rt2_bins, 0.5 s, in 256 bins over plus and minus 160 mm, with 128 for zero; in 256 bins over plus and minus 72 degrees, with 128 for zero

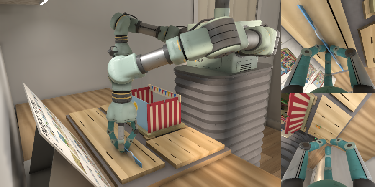R 417 -234 191, 0 0 -100, 1 -100 0, 15, tips 0 -16 147, 13 8 147, -13 7 147. L 620 148 50, 6 0 -100, -100 0 -6, 14, tips 0 15 147, 13 -8 146, -13 -8 147. Base. Camera 878 736 408, -47 -83 -28, -86 50 -4

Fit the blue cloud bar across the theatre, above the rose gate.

0 128 128 128 128 128 128 228 128 128 128 128 128 128 128 128 128 127 128 127 128 128 128 255 128 129 127 128 129 128 131 130 128 128 128 128
